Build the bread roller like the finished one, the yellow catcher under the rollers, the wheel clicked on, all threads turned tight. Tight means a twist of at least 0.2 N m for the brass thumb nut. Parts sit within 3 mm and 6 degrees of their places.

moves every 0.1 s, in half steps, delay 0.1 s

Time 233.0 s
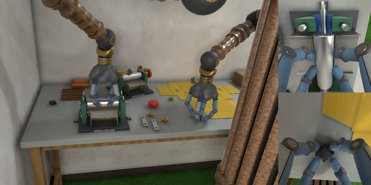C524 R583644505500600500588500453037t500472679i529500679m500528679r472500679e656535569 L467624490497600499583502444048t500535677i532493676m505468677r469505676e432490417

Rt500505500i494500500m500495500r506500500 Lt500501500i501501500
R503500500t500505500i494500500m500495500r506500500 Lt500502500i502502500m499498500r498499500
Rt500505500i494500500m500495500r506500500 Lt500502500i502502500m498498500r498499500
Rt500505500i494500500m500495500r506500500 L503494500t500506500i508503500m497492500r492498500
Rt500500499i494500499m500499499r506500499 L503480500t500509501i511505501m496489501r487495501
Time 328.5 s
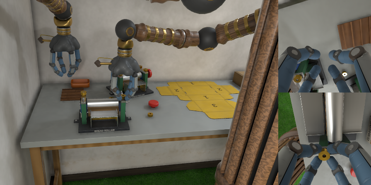C524 R490614487500600500545500590025t500477678i522500678m499521678r478500679e584553530 L420602518500600501433499575034t500526678i527500679m500473678r474500679e432494420

R504498498500402500500t500495501i506500501m501505501r495501500e491466514
R504498498500402500500t500497501i504500501
R503496500500402500500i502500500e491468511
R501498498500402500500r499500500
R503498500500402500500e490470510
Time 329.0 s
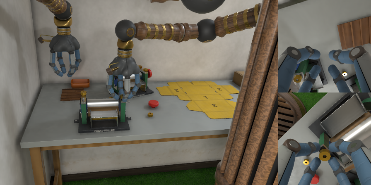C524 R490614487500600501454499589033t500473679i526500679m500526679r473500679e583545534 L420602518500600501433499575034t500526678i527500679m500473678r474500679e432494420

R504498498498402499500
R503496500498402499500e492472506
R501498498500402500500
R503498500500402500500e492476504
R504498498500404500500
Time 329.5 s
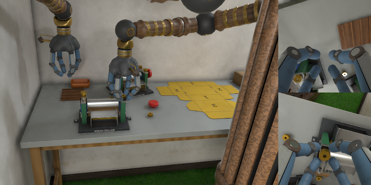C524 R490614487500600501401500515034t500473679i526500679m500526679r473500679e581537537 L420602518500600501433499575034t500526678i527500679m500473678r474500679e432494420

R503498500500406500500e490476502
R501498498500406500500
R501498498498406499500
R504498498500406500500e490480500
R504498498500406500500
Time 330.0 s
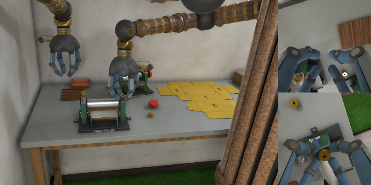C524 R490614487500600500427500431034t500473679i526500679m500526679r473500679e580531538 L420602518500600501433499575034t500526678i527500679m500473678r474500679e432494420

R504498498500408500500e493482499
R503498500500408500500
R503496500500406500500e491482498
R501498498500406500500
R501498498500406500500e490482497
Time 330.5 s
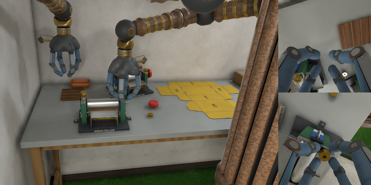C524 R490614487500600500508500400034t500473679i526500679m500526679r473500679e579527539 L420602518500600501433499575034t500526678i527500679m500473678r474500679e432494420

R504498498500406500500e488472498
R503498500500408500500e491474498
R503496500500408500500
R504498498500406500500e491486495
R504498498500406500500
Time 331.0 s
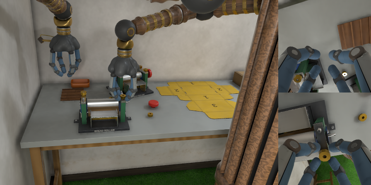C524 R490614487500600500588500452034t500473679i526500679m500526679r473500679e577520539 L420602518500600501433499575034t500526678i527500679m500473678r474500679e432494420

R503498500500406500500
R503500500500406500500e495494496
R503498500500408500500
R503496497500408500500e491480495
R503498497499432502500e493480496
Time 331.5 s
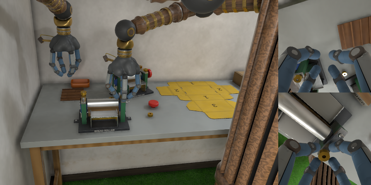C524 R490614487500600501596499529034t500473679i526500679m500526679r473500679e576517539 L420602518500600501433499575034t500526678i527500679m500473678r474500679e432494420

R501498498500470500500
R503498500500494500500
hold
hold
hold
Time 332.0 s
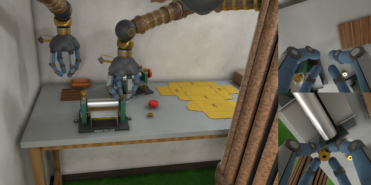C524 R490614487500600500591500542034t500473679i526500679m500526679r473500679e576515539 L420602518500600501433499575034t500526678i527500679m500473678r474500679e432494420

Rt500504500i497500500m500497500r503500500
Rt500505500i495500500m500495500r505500500
R501498498500506500500t500506500
R503498500500516500500t500506500i495500500m500495500r505500500
R503498500500546500500t500501500i495500500m500498500r505500500e495502496
R503498500500578500500t500502499i499500500r501500500
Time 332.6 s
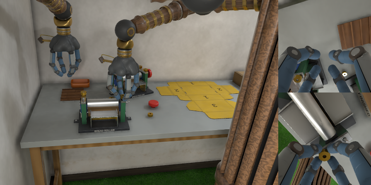C524 R490614487500600500597499525024t500479680i521500679m501522680r478501680e576515539 L420602518500600501433499575034t500526678i527500679m500473678r474500679e432494420

R504498498502592501500t500508496i492500495m499491495r509499495
R504498498502594501500t500514493i484501490m499482490r518499490e498508496
R504498498500594500500t500518489i476501485m499475485r525499484e501520496
R503496500500592500500i478501487m499477486
R503496500500592500500t500517490i478500487m499477486r523499486
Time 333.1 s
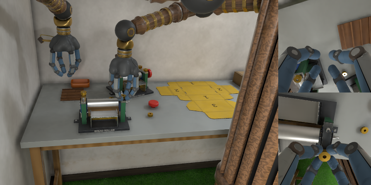C524 R490614487501600500581500441019t500481678i519500678m501520678r480501678e577520539 L420602518500600501433499575034t500526678i527500679m500473678r474500679e432494420

R504496498502594501500e498512496
R504496498502594501500r522498486
R501496498500594500500
R501496498500594500500e499512494
R503496500502594501500
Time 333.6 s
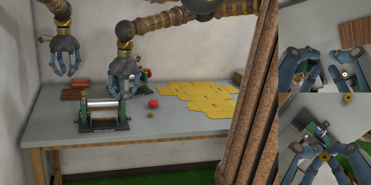C524 R490614487501600500505500400019t500481678i519500678m501520678r480501678e578524539 L420601518500600501433499575034t500526678i527500679m500473678r474500679e432494420

R503496500502592501500e501514496
R503496500500592500500
R503496500500594500500e501514496
R503496500502594501500
R501496498502594501500e499512494
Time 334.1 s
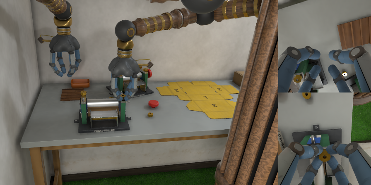C524 R490614487500600501425501434019t500481678i519500678m501520678r480501678e579528539 L420602518500600501433499575034t500526678i527500679m500473678r474500679e432494420

R503494500499594502500
R503496500499594502500e501516496
R503496500500592500500
R503494500502592501500
R503494500502594501500e499518492
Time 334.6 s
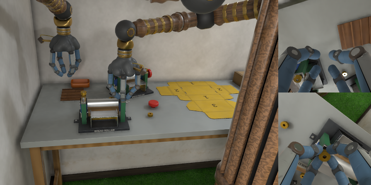C524 R490614487500600500401500516019t500481678i519500678m501519678r480501678e581533538 L420602518500600501433499575034t500526678i527500679m500473678r474500679e432494420

R503496500500596500500
R503496500500598500500e498518490
R503494500500598500500
R503494500502598501500e500520490
R503494500502598501500
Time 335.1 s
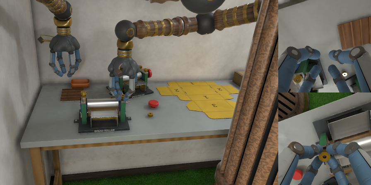C524 R490614487500600500454500589019t500481678i519500678m501519678r480501678e582539536 L420602518500600501433499575034t500526678i527500679m500473678r474500679e432494420

R503494500500598500500i478501486m498477486r522497486e499520489
R503494500500598500500
R503494500502596501500
R504494498502594501500
R504494498502592501500i479501487r523498486
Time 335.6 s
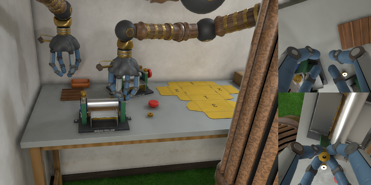C524 R489614487500600500543500590019t500481679i519500678m500519678r480500678e584547533 L420602518500600501433499575034t500526678i527500679m500473678r474500679e432494420

R504494498500576500500
R504494498500540500500
hold
hold
Rt500514492i482500489m500480488r520498488
Rt500506497i492500496m500492496r509499496
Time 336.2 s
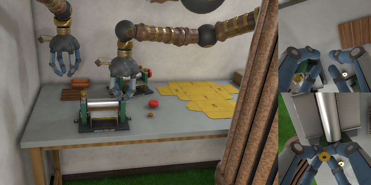C524 R490614487500600500572500569019t500481679i519500678m500519678r480500678e584551531 L420602518500600501433499575034t500526678i527500679m500473678r474500679e432494420

R504494498500494500500t500499500i501500500m500501500r499500500
R504494498500482500500t500499500r499500500
R503496500500450500500t500499500i501500500m500502500r498500500e492478506
R503498500500418500500t500499499i501500499m500502499r498500499
R503498500500404500500t500496499i504500499m500504499r496500499e490470510
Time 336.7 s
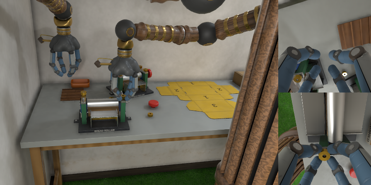C524 R490614487500600500543500590025t500478679i521501678m500522678r477499679e584548533 L420602518500600501433499575034t500526678i527500679m500473678r474500679e432494420

R504498498500402500500t500495499i506499500m500504500r495501500
R504498498500402500500i506499501r497501501e490470510
R503498497500402500500i502500501m500502501
R503498500500402500500t500500501e491472505
R503498500498404499500
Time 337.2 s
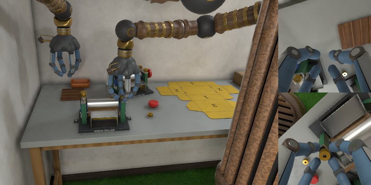C524 R490614487500600501452499588034t500473679i527500679m500526678r473500679e582540536 L420602518500600501433499575034t500526678i527500679m500473678r474500679e432494420

R503498500498404499500e492476504
R501498498500402500500
R503498500500402500500e490476502
R503496497500404500500
R504496498500406500500e492478501
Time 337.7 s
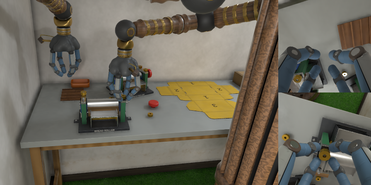C524 R490614487500600500401500515034t500473679i526500678m500526679r473500679e581534538 L420602518500600501433499575034t500526678i527500679m500473678r474500679e432494420

R503498500500408500500
R503498500500408500500e490480500
R503498497500408500500
R501498498500406500500
R503498500500406500500e491482498
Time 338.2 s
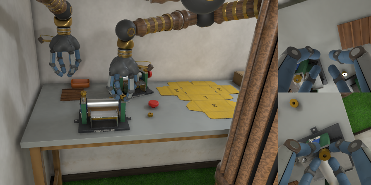C524 R490614487500600500427500432034t500473679i526500678m500526679r473500679e580529539 L420602518500600501433499575034t500526678i527500679m500473678r474500679e432494420

R503498500500408500500
R503498500500408500500
R504498498500406500500e491476498
R504498498500406500500e488466498
R503496500500406500500
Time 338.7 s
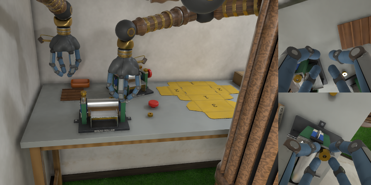C524 R490614487500600500507500400034t500473679i526500678m500526679r473500679e578522539 L420602518500600501433499575034t500526678i527500679m500473678r474500679e432494420

R503498500500408500500e491488495
R501496498500408500500
R504498498500406500500e495492496
R504500498500406500500
R503498500500406500500e495492496
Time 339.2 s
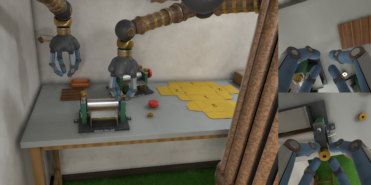C524 R490614487501600500582500443034t500473679i526500678m500526679r473500679e577519539 L420602518500600501433499575034t500526678i527500679m500473678r474500679e432494420

R501498498500408500500
R501498498500408500500e494492495
R504498498500406500500
R504496498500406500500e497494497
R504498498500428500500
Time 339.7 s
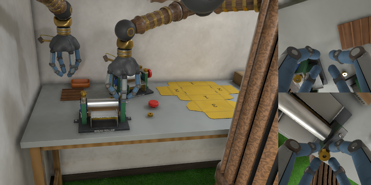C524 R490614487501600501596499528034t500473679i526500678m500526679r473500679e576517539 L420602518500600501433499575034t500526678i527500679m500473678r474500679e432494420

R503498500499466502500
hold
hold
hold
Rt500506499i496500500m500496500r505500500
hold
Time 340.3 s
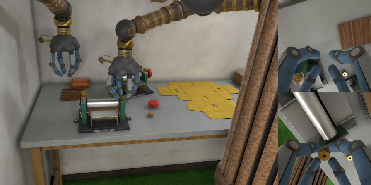C524 R490614487500600500591500542033t500473679i526500678m500526679r473500679e577517539 L420602518500600501433499575034t500526678i527500679m500473678r474500679e432494420

R501498498500506500500t500505500i496500500m500495500r505500500
R501498498500516500500t500499500i495500500m500495500r506500500e492498494
R504500498502548501500t500499500m500498500r501499500
R504498498502578501500i495500500m500500499
R503498500500590500500t500506498i493500496m500492496r509499495
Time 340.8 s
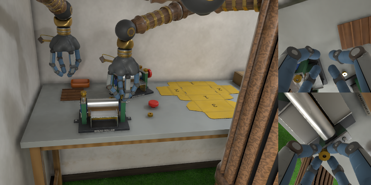C524 R490614487500600501598500517025t500477679i521500679m500521679r478500680e577517539 L420602518500600501433499575034t500526678i527500679m500473678r474500679e432494420

R503500500500594500500t500513494i484500490m500483491r519500490
R501498498500594500500t500517490i477501484m500475485r526500484
R501498498500594500500t500516491i478501486m500477486
R503496500500594500500e497510495
R503496500502594501500t500514492m499477486r524499486
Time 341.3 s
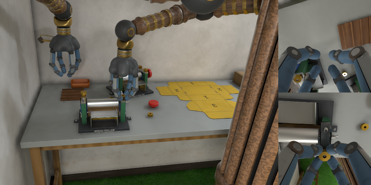C524 R490614487500600500575500434019t500481677i519499678m501519678r480501678e578522539 L420602518500600501433499575034t500526678i527500679m500473678r474500679e432494420

R503496500502594501500
R503496500500594500500e499514494
R503496500500594500500
R501496498502594501500e499514494
R503496500502594501500
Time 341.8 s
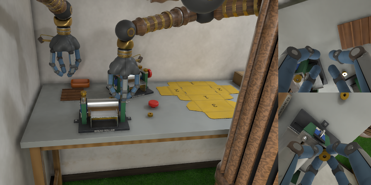C524 R490614487500600500496500400019t500481678i519499678m501519678r481501678e579526539 L420602518500600501433499575034t500526678i527500679m500473678r474500679e432494420

R503496500500594500500e498516493
R503496500500594500500
R503496500500594500500e498514493
R503496500500594500500
R503496500500594500500e496514492
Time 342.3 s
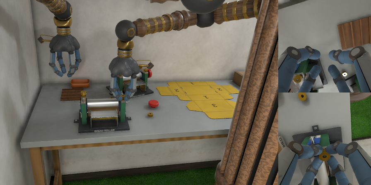C524 R490614487500600500414500449019t500481678i519499678m501519678r481501678e580531538 L420602518500600501433499575034t500526678i527500679m500473678r474500679e432494420

R503496500500594500500i478502487m498476486
R503496500502594501500
R503496500502594501500e499518492
R503496500500594500500
R503496500500594500500
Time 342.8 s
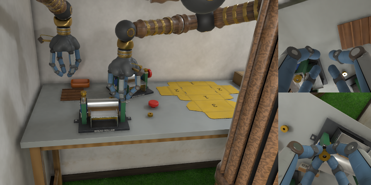C524 R490614487500600501404500527019t500481678i519499678m501519678r481500678e581536537 L420602518500600501433499575034t500526678i527500679m500473678r474500679e432494420

R503496500500596500500e500522490
R503496500502598501500
R503496500502598501500e503522490
R503496500500598503500
R503496500500598500500e505524488
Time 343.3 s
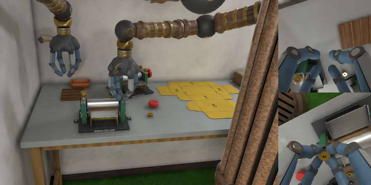C524 R490614487500600500464500593019t500480678i519499678m501519678r481500678e583544535 L420601518500600501433499575034t500526678i527500679m500473678r474500679e432494420

R503496500500598500500i479503487
R504496498502598501500e501524486
R504494498502598501500
R503494500500596500500
R503496500502576501500
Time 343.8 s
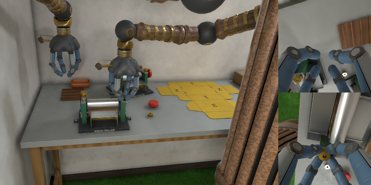C524 R490614487500600500554500584019t500480678i519499678m500519678r480500678e584552531 L420602518500600501433499575034t500526678i527500679m500473678r474500679e432494420

R504496498502538501500
hold
hold
Rt501512494i483502491m499481489r520500489
Rt500505498i493501497m500493496r508500496
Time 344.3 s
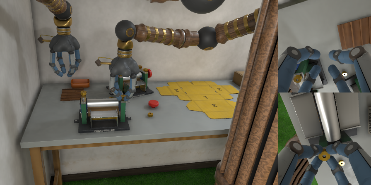C524 R490614487500600500573500568019t500480678i519499678m500519678r480500679e585554530 L420602518500600501433499575034t500526678i527500679m500473678r474500679e432494420

R503494500500494500500t500499500i501500500m500501500r499500500
R503496500500484500500m500501500r499500500
R503496497500450500500t500499499i501500499m500501499r499500499
R503496497500418500500t500498499i502500499m500502499r499501499
R503498500500404500500t500497500i503500500m500503500r497501500e491470514
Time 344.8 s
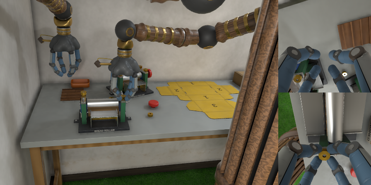C524 R490614487500600500545500589025t500477678i522500678m500522678r478499679e584551531 L420602518500600501433499575034t500526678i527500679m500473678r474500679e432494420

R503500500500402500500t500497500i503499500m501503500r497501500
R503498500500402500500r498500500e490468512
R504498498500402500500t500499500i502500500m500502500r498500500
R503496500500402500500m500502501e491470508
R501498498498402499500t500499501i502501501
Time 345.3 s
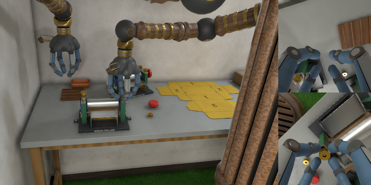C524 R490614487500600501454499589031t500475678i525499678m500525678r474500679e583543535 L420602518500600501433499575034t500526678i527500679m500473678r474500679e432494420

R503498500498402499500r499500500e491472505
R504498498500402500500
R503498500500404500500e491474505
R501498498500406500500
R503498500500406500500e489476501
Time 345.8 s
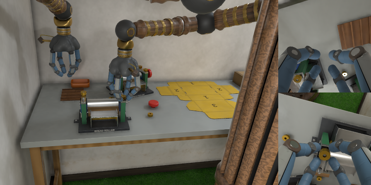C524 R490614487500600501401500517033t500474679i526500679m500526679r473500679e581536537 L420602518500600501433499575034t500526678i527500679m500473678r474500679e432494420

R504496498500406500500
R504498498498406499500
R501498498498406499500e491482498
R501498498500406500500
R504498498500406500500e490478500
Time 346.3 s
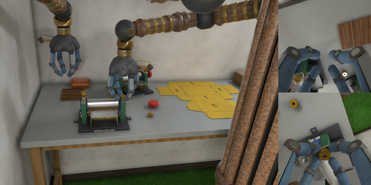C524 R490614487500600500426500433033t500474679i526500679m500526679r473500679e580531538 L420602518500600501433499575034t500526678i527500679m500473678r474500679e432494420

R504498498500408500500
R503496500500408500500
R503498500500406500500e494486498
R503498500500406500500
R501498498500406500500e487468497
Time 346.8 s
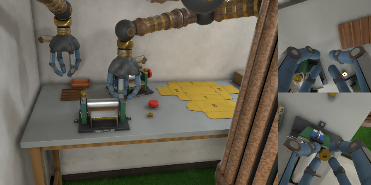C524 R490614487500600500506500400033t500474679i526500679m500526679r473500679e579526539 L420602518500600501433499575034t500526678i527500679m500473678r474500679e432494420

R504498498500406500500
R503496500500408500500e494482498
R504498498500408500500
R501498498499406502500e494486498
R503498497499406502500
